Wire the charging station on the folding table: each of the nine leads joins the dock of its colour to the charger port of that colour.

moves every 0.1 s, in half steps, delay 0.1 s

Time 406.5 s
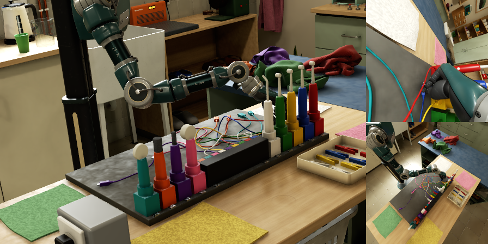C519 R561662688509591459598500521000t506548621i519537620m506543574r490540566l479539559e453627698

Rt508487503i497521506
R498504500t509485503i496525505
Rt512484503i496527505
Rt513484504i495529505
Rt515483504i495530505
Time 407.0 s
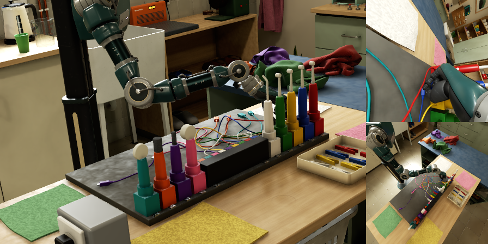C519 R562661688509591459598499521000t506541621i518546620m506543574r490540566l479539560e453627698

Rt516483503i495531505
Rt508488501i499511501
Rt498498500i501494500
Rt495501500i502489500
Rt494503500i501491500
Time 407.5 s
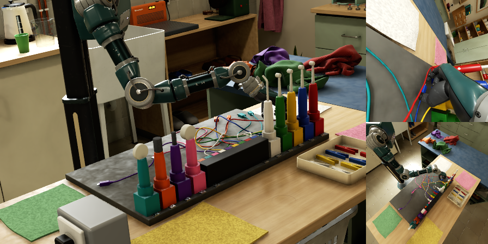C519 R562663688509591459598500521021t522524624i514575625m506543574r490540566l479539560e453627698

Rt495503500
Rt498506499i500496499l500500499
Rt500512497i501489497m500500497r500500497l500500497
Rt501517495i502484495
Rm500500497r500500497l501500497
